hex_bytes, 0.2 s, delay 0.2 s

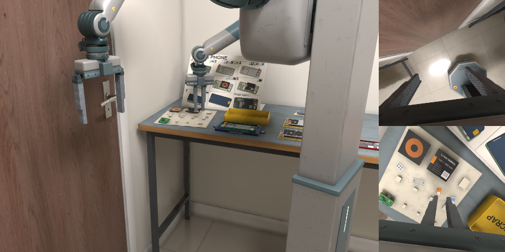R 46 483 1594, 0 100 -1, 98 0 17, 23. L -262 316 992, 0 100 0, 63 0 77, 128. Base. Camera 534, 0 34 94, 100 0 0

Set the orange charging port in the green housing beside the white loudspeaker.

7FD805808800800800D29800800800800800800000800800800
